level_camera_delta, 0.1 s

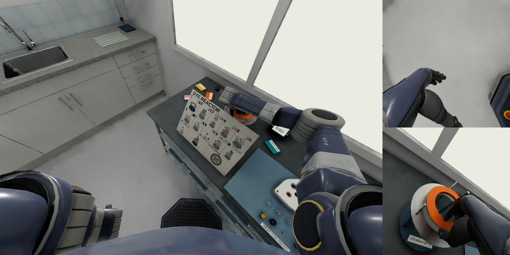R 259 589 508, 5 100 3, 84 -6 54, 8, tips 16 31 124, 15 63 125, 7 45 63, -11 43 55, -22 42 51. L -467 976 -58, 43 81 -40, 71 -57 -41, 96, tips 15 12 123, 21 -106 124, 4 -106 125, -13 -107 122, -28 -104 102. Base. Camera 1549, 0 82 57, 100 0 0

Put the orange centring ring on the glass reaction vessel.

R498502501501500499492t502519494i503480492m500500500r500500500l500500500 L500500500 B500500500
